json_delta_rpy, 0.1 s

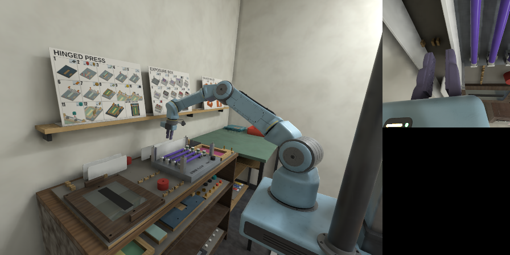R 739 -76 958, 11 0 -99, -99 0 -11, 17. Base. Camera 61 704 1254, 54 -81 -21, -82 -57 6

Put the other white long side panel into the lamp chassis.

{"arm": {"position": {"x": 12.9, "y": 6.0, "z": -8.6}, "rotation": {"roll": 0.1, "pitch": -4.3, "yaw": 0.0}, "grip": 0.31}}
